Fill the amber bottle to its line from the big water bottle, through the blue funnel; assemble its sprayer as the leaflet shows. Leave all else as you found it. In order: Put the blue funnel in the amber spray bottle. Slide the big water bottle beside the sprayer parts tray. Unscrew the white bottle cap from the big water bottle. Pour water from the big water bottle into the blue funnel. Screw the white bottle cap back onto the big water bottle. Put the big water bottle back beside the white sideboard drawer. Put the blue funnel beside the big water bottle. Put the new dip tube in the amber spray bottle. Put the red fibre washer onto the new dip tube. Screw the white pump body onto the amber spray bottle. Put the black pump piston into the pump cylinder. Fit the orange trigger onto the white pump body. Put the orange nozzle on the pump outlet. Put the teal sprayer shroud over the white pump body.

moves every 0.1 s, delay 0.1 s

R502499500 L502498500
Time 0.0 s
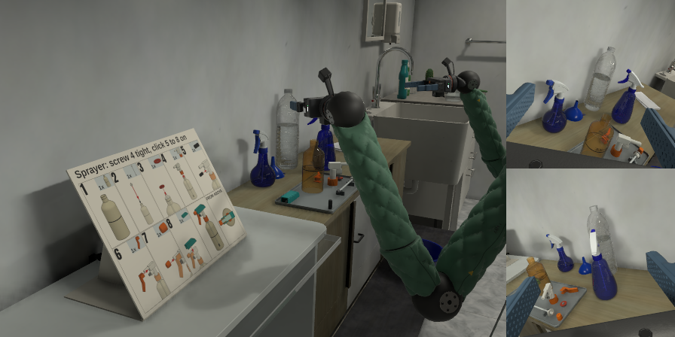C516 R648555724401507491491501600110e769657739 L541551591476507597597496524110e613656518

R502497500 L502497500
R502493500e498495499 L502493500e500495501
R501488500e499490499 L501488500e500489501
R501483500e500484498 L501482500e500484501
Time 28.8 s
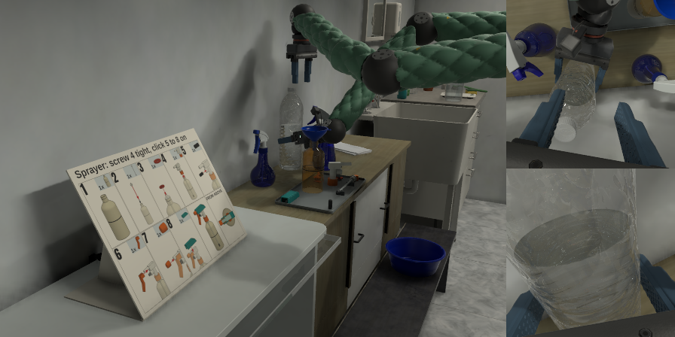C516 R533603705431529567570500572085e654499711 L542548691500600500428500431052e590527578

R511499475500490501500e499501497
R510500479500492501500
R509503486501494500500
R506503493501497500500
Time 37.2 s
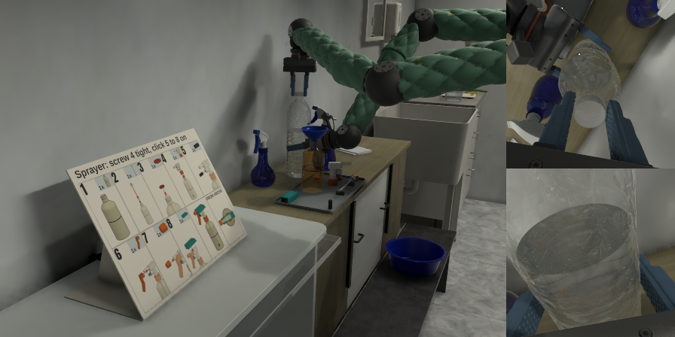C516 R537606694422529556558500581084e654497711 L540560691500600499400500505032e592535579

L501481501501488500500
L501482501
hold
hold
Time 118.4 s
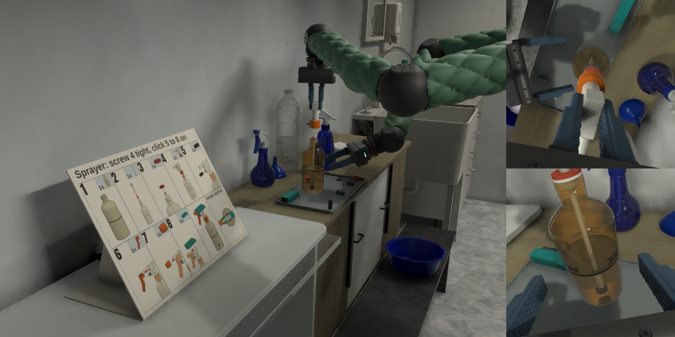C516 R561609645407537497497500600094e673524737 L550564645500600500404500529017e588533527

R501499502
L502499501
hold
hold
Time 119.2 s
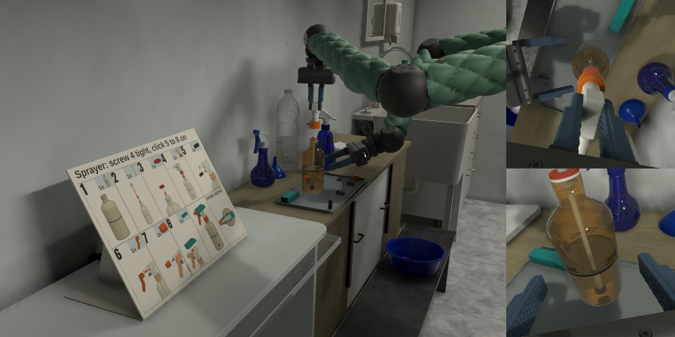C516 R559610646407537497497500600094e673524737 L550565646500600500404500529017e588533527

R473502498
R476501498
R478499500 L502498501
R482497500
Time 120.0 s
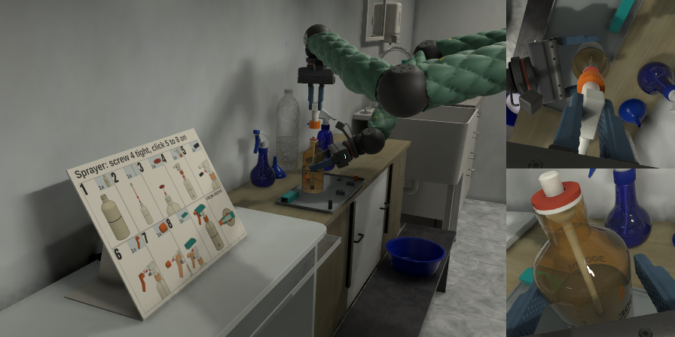C516 R545611645407537498497500600086e668526730 L550565646500600500404500529017e588533527

R501498500500500500460
R501498500500500500460
R501498500500500500460
R502499500500500500490
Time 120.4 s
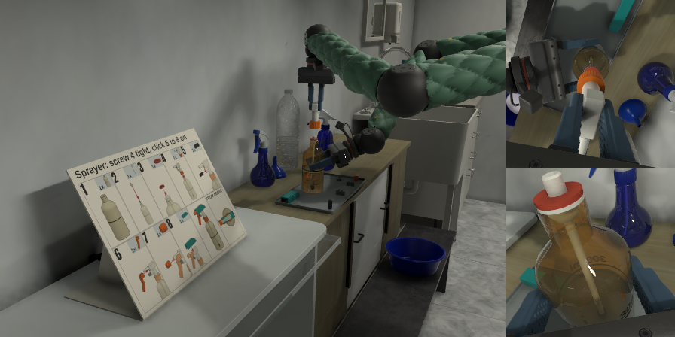C516 R545611645407537498497500600071e668525730 L550565646500600500404500529017e588533527

R502499501500500500490
R502499501500500500490
hold
hold
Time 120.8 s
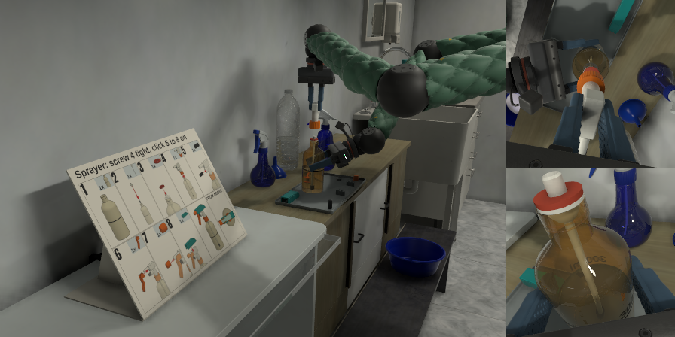C516 R545611645407537497497500600071e668525730 L550565646500600500404500529017e588533527

hold
hold
L500503501500500498500
L498508502499500496500
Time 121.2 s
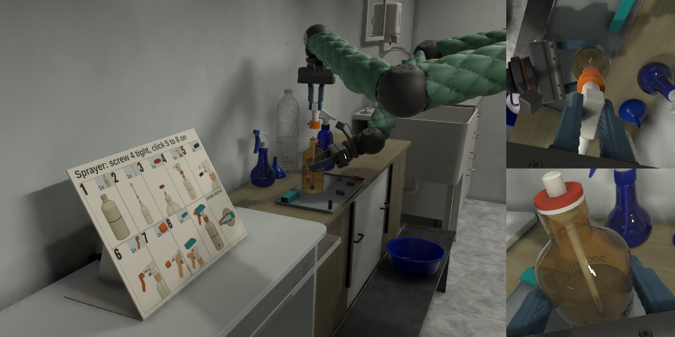C516 R545611645407537498497500600071e668525730 L549565646501600500404501529017e588533528

R501499500 L496514503498500493500
L495515503497500491500
L495514502497500491500e499503521
L496509502498500493500e498497517
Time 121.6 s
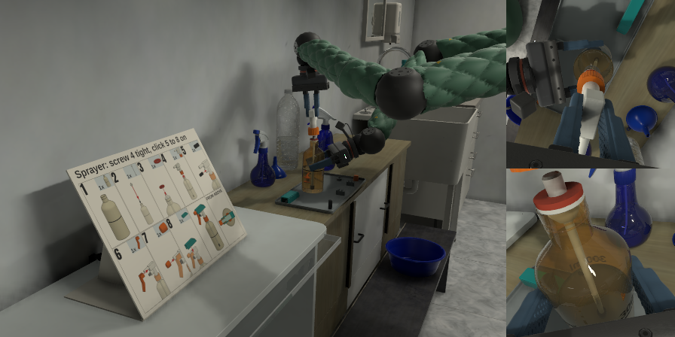C516 R545611645407538498497500600071e668525730 L547572647513599496405513529017e588535533

L499505501499500496500e497494513
L501503500e498494507
L503501499
L504499499
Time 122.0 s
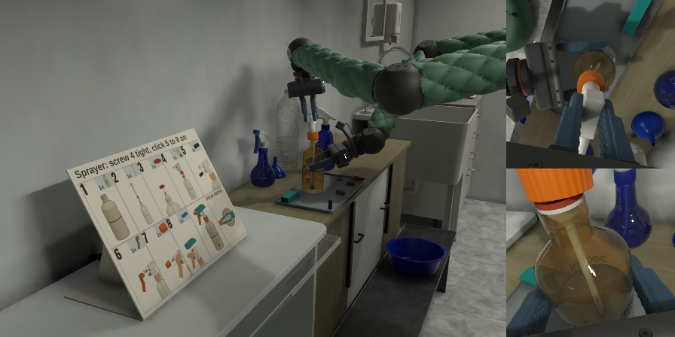C516 R545611645407538498497500600071e668525730 L546574647516599495406517529017e587532533

L507499499501500503500
L508498499502500506500
L510498498503500510500
L510499498504500514500
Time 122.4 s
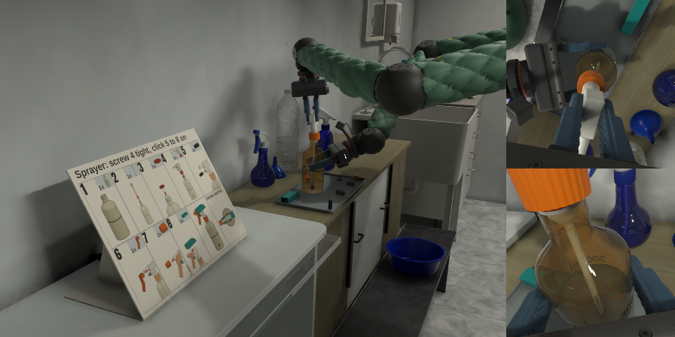C516 R545611645407537498497500600071e668525730 L549574646508600498405509529017e588532529

L511499498504500516500
L512499498505500516500
L510500498505500515500
L509501498504500513500
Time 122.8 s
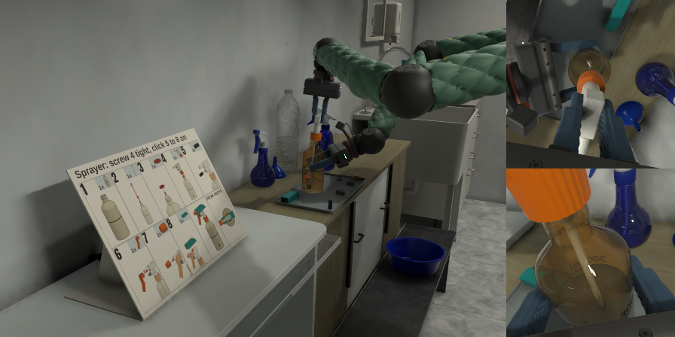C516 R545611645407537498497500600071e668526730 L553574645485599505406485529017e589533520

L506501499502500508500
L502502500
L499501501
L498500502
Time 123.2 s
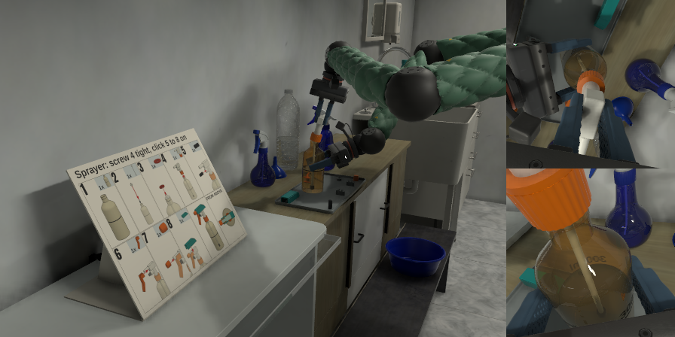C516 R545611645407538498497500600071e668525730 L553575645478597507407477529017e590533518

L497499502500500498500
L496498502500500498500
L495497502499500496500
L495498502498500496500
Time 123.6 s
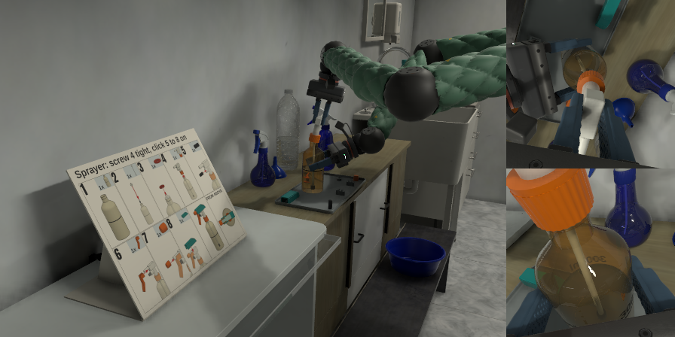C516 R545611645408538498498500600071e668525729 L552576645483598505406482529017e589534519

L496498503498500495500
L496498502499500495500
L496498502499500495500
L497498502499500495500
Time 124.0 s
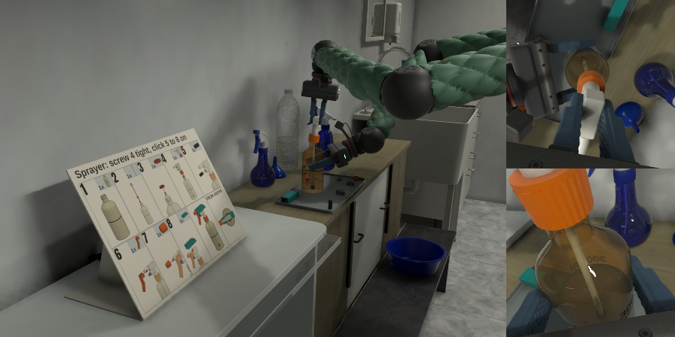C516 R545611645408538498498500600071e668525729 L550576646493600502405493529017e589533523

L498499502498500495500
L499499501499500495500
hold
hold
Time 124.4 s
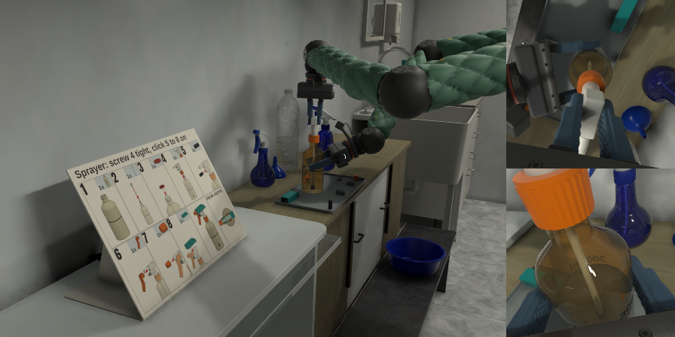C516 R545611645407538498497500600071e668525729 L549576646500600500404500529017e588533526

L501498501500500501500
L501498501
hold
L501501500
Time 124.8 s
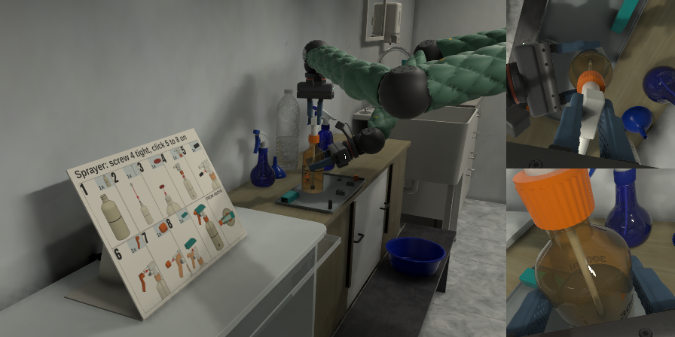C516 R545611645407538498497500600071e668525730 L549576646500600500404500529017e588533526

L502504500500503500500
L502503500500521500500
L501503500500541501500
L501499501501552501500
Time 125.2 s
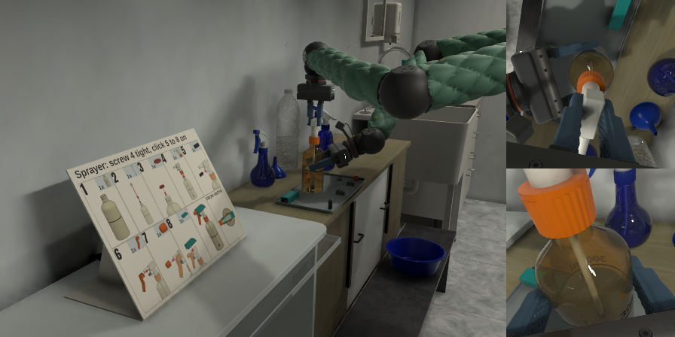C516 R545611645407538498497500600071e668525729 L550578646500600500412501547017e588534526

L501499501500554501500e497491506
L501499501500555501500
L500499501501556501500
L500499501501554501500
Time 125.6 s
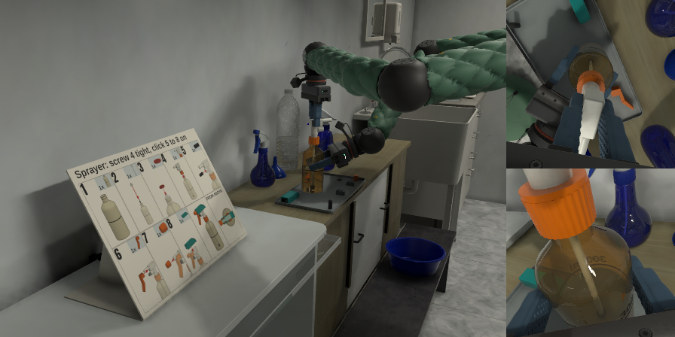C516 R545611645407538498498500600071e668525729 L550578646501600500480501598017e587529525

L500499501501554501500
L500499501501554501500
L501499502501556501500
L501499502501555501500
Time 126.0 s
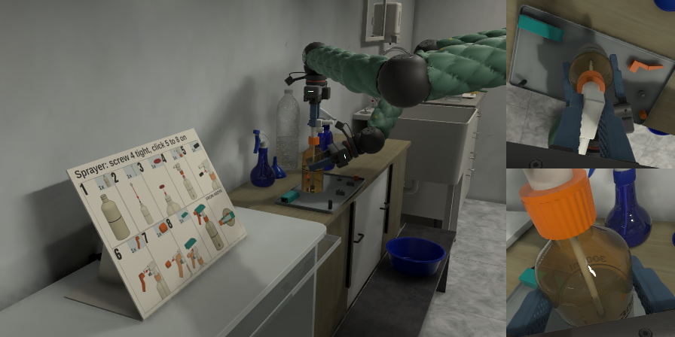C516 R545611645408538498498500600071e668525729 L549578646501600499553500585017e587526525

L501499502501556501500
L501499502501555501500
L501499502501555500500
L501499502501555500500
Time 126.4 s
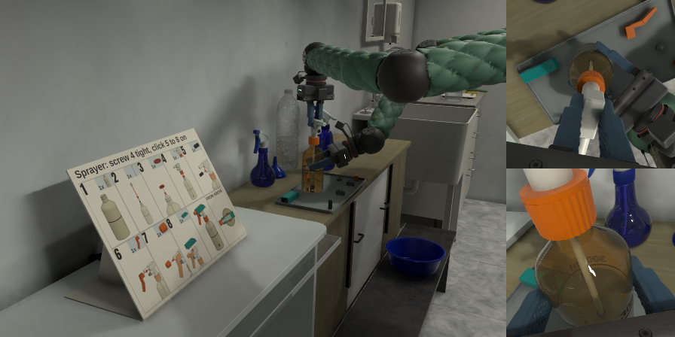C516 R545611646407538498498501600071e668525730 L549578646500600499597500523017e586524525

L501500502502556500500
L502500502502555500500
L502499502501555500500e498495507
L502499502501555500500
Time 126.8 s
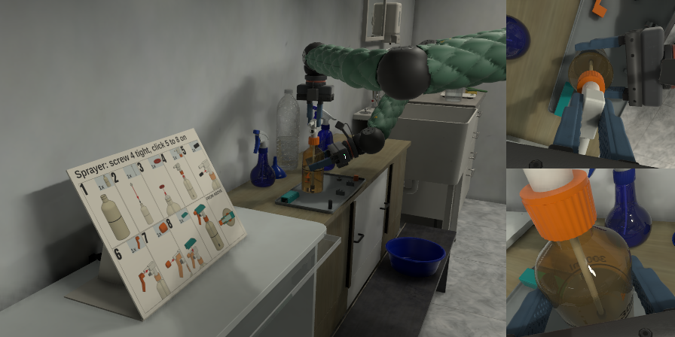C516 R545611646407538498498500600071e668526730 L549578646500600499585500448017e586522525

L502499502501556500500
L502499502501555500500
L502499502501555500500
L502499502500555500500
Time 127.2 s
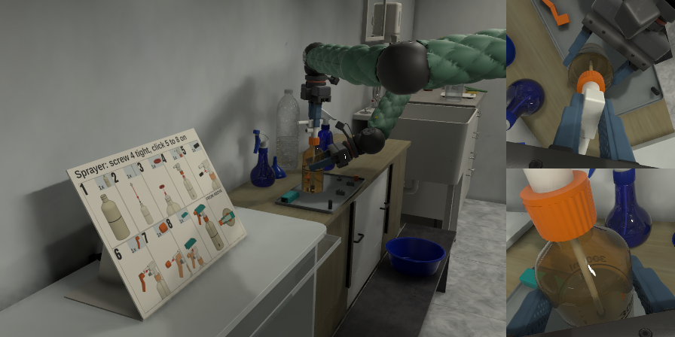C516 R545611646407537498498500600071e668526730 L549578646500600500533500406017e586520524

L502499502500556500500
L502499502500555500500
L502499501500552500500
L502499501500533500500
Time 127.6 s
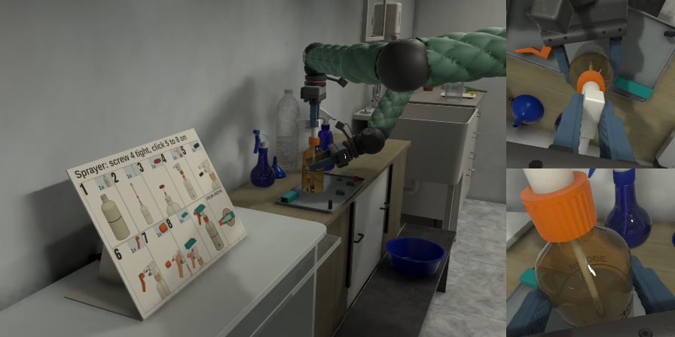C516 R545611646407537498498500600071e668526730 L549578646500600500450500413017e586518524

L502499501500514500500
hold
hold
L502499501500500500519
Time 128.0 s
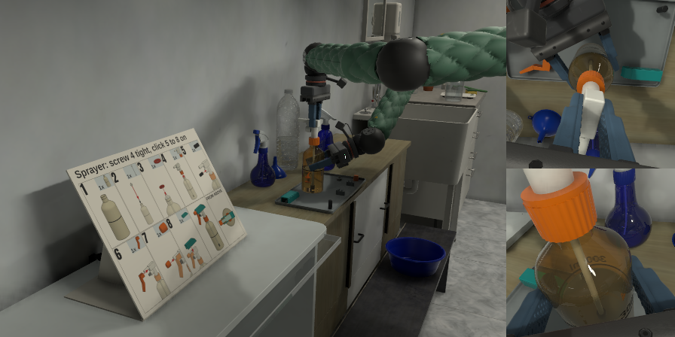C516 R545611646407537498498500600071e668526730 L549578646500600500440500420017e586518524

hold
hold
hold
L501496500500499500500
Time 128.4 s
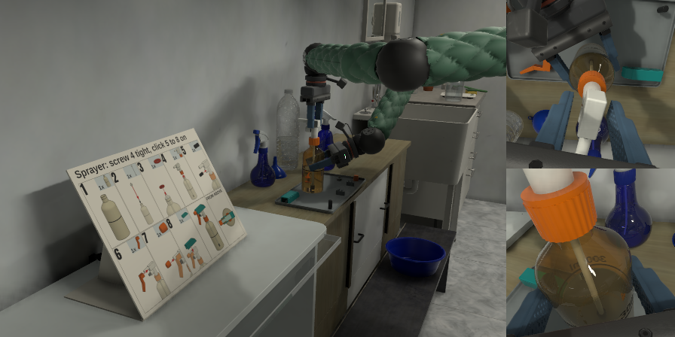C516 R545611645407537498497500600071e668525730 L549578646500600500440500420036e586518524

L501487500500497500500
L501479500500492500500
L502481501500477500500
L502489500500461500500
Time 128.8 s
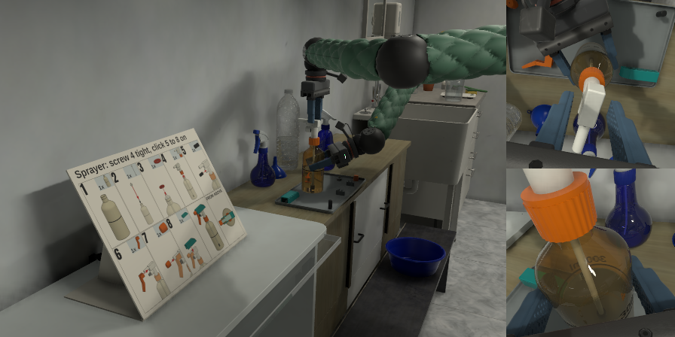C516 R545611645407537498497500600071e668525730 L549573646500600500452500412036e585516524

L501494500500451500500e499502508
L501496500500448500500
L501497501500445500500
L502498501500444500500
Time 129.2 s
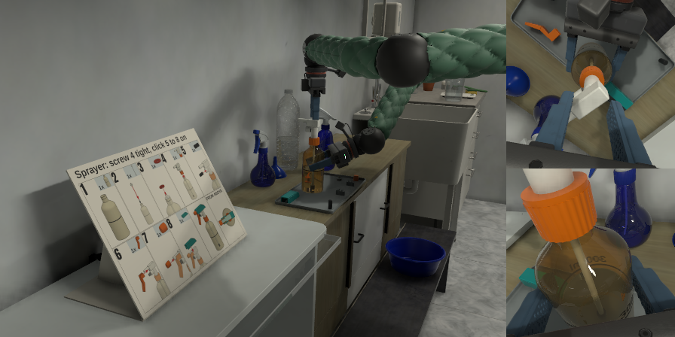C516 R545611645407537498497500600071e668525730 L549572646500600500523500403036e586517524

L502498500500444500500
L502499500500445500500
L501499500500444500500
L501498501500445500500
